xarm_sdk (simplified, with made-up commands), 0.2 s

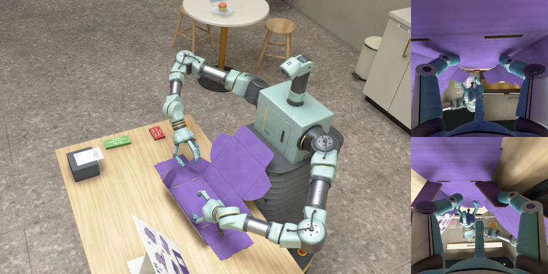R 414 -150 883, -1 71 -71, -87 35 35, 71, tips 0 -43 146, 40 22 146, -37 22 145. L 480 55 835, -3 -79 -61, 88 26 -39, 80, tips 0 48 147, 42 -24 146, -42 -24 146. Base. Camera 1046 906 2127, -41 -62 -67, -85 52 4
right.set_servo_cartesian([413.8, -149.9, 882.6, 153.5, 37.6, -128.9])
right.set_gripper_position(425)
right.move_thumb(0.0, -42.6, 145.7)
right.move_index(39.5, 21.6, 145.8)
right.move_middle(-37.0, 21.6, 145.3)
left.set_servo_cartesian([480.3, 55.1, 834.8, -147.7, 43.6, 130.2])
left.set_gripper_position(480)
left.move_thumb(0.0, 48.1, 146.6)
left.move_index(41.8, -23.9, 146.2)
left.move_middle(-41.7, -23.8, 146.2)
base.move(0.0, 0.0, 0.0)

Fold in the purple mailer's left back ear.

right.set_servo_cartesian([425.9, -119.1, 894.1, 153.4, 37.6, -129.0])
right.set_gripper_position(416)
right.move_thumb(0.0, -42.3, 145.8)
right.move_index(36.4, 21.7, 145.8)
right.move_middle(-36.9, 21.1, 145.4)
left.set_servo_cartesian([479.2, 55.3, 824.7, -147.8, 43.3, 129.8])
left.set_gripper_position(520)
left.move_thumb(0.0, 49.8, 146.8)
left.move_index(53.6, -15.5, 145.7)
left.move_middle(-42.1, -23.9, 146.2)
base.move(0.0, -0.1, 0.0)
